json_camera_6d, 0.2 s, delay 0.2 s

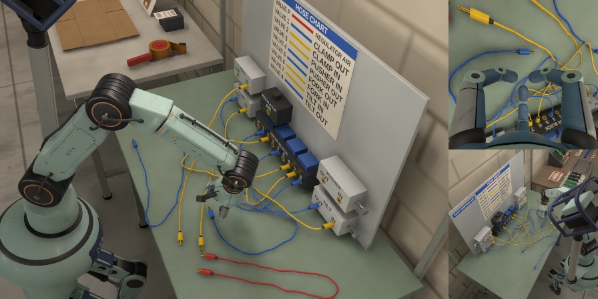R -5 161 1292, -19 45 87, 12 -87 47, 21, tips 0 -19 133, 16 9 132, -16 9 132. Base. Camera 1105, 0 -72 -70
{"arm": {"position": [-0.005, 0.161, 1.292], "rotation": [-0.973, -0.198, -0.115, 0.121, -0.872, 0.475], "gripper": 0.021, "thumb": [0.000, -0.019, 0.133], "index": [0.016, 0.009, 0.132], "middle": [-0.016, 0.009, 0.132]}, "base": [0.000, 0.000, 0.000]}

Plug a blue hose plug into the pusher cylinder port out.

{"arm": {"position": [-0.007, 0.167, 1.289], "rotation": [-0.825, -0.563, 0.052, 0.548, -0.774, 0.317], "gripper": 0.022, "thumb": [0.000, -0.019, 0.133], "index": [0.016, 0.010, 0.132], "middle": [-0.017, 0.010, 0.132]}, "base": [0.000, 0.000, 0.000]}
